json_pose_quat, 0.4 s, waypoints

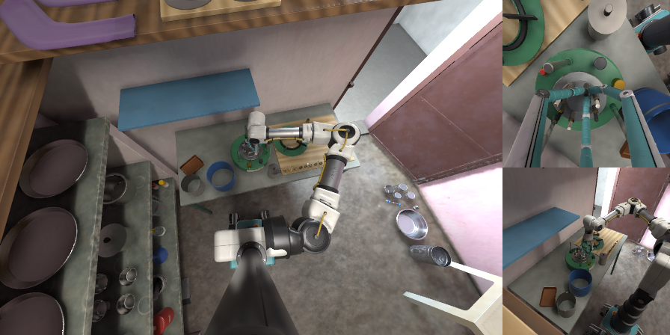R 525 -74 138, 0 0 -100, -47 88 0, 6, tips 0 -10 199, 8 5 199, -8 4 198. Base. Camera 54 -12 1077, 36 -3 -93, -9 -100 0
{"arm": {"position": [0.525, -0.074, 0.138], "rotation": [0.002, -0.242, 0.970, -0.001], "gripper": 0.006, "thumb": [0.000, -0.010, 0.199], "index": [0.008, 0.005, 0.199], "middle": [-0.008, 0.004, 0.198]}, "base": [0.000, 0.000, 0.000]}

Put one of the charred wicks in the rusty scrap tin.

{"arm": {"position": [0.524, -0.073, 0.171], "gripper": 0.000, "thumb": [0.000, 0.000, 0.195], "index": [-0.004, -0.003, 0.193], "middle": [0.005, -0.003, 0.193]}}
